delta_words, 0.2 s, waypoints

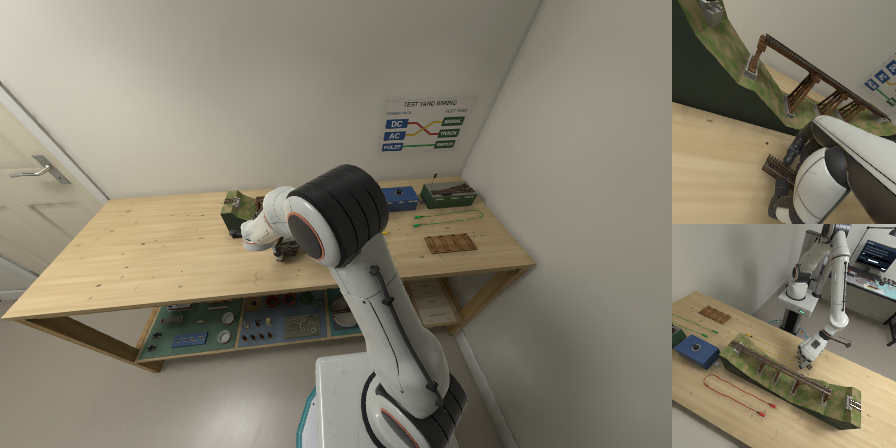R -192 724 547, -1 100 0, 32 0 95, 11, tips 24 43 154, 25 90 155, 9 62 99, -14 57 89, -30 56 80. Base. Camera 726, 0 72 70, 100 0 0

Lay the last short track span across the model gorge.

R up 2 away 1 close 2t500502500i501498500m500500498r500501499l500500499 B499499500
